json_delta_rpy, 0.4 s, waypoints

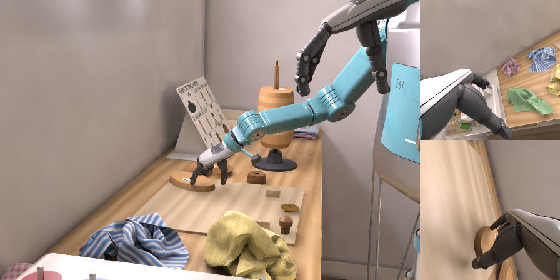R 496 -424 817, 4 -42 -91, 100 6 2, 52, tips 15 3 126, 14 95 126, 6 44 66. L 409 319 1203, 0 0 -100, -100 0 0, 96, tips 15 12 123, 21 -106 124, 4 -106 125. Base. Camera 685 982 1289, -13 -96 -24, -99 13 2

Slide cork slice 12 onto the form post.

{"right": {"position": {"x": 2.4, "y": -2.1, "z": -0.1}, "rotation": {"roll": 0.0, "pitch": 0.0, "yaw": 1.5}, "grip": 0.47, "thumb": {"thumb_x": 0.2, "thumb_y": 3.8, "thumb_z": 0.0}, "index": {"index_x": 1.4, "index_y": -8.3, "index_z": 1.5}, "middle": {"middle_x": 0.0, "middle_y": 0.7, "middle_z": 0.5}}, "left": {"position": {"x": 0.2, "y": -0.1, "z": 0.0}}, "base": {"forward": 0.1, "left": 0.0, "turn_left": 0.0}}
